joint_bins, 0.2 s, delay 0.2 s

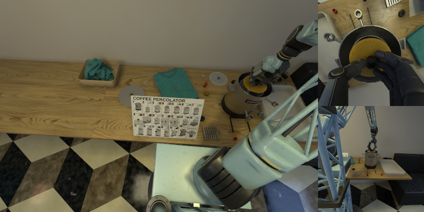R joints 47 29 18 105 -7 48 -97, 602 -330 288, 2 6 -100, 32 95 6, 26, tips 0 -24 175, 30 19 177, 0 25 179, -30 19 177. Torso joints 571. Base. Camera 7 209 926, 50 4 -86, 8 -100 0

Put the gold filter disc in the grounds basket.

127 133 127 130 126 121 129 19 128 128 128 128 128 128 128 128 128 128 128 128 128 128 128 128
